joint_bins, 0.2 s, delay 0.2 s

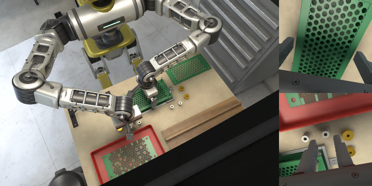R joints 109 25 -117 93 107 -71 62, 464 -99 63, 0 0 -100, -1 -100 0, 30. L joints 93 22 -97 109 90 -83 0, 370 32 48, 0 0 -100, -100 -5 0, 110. Torso joints 348. Base. Camera 705 -120 850, -41 14 -90, 43 90 -5

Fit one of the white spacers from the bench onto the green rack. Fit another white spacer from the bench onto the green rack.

128 129 128 128 128 128 128 70 130 147 127 120 130 127 185 255 128 128 128 128
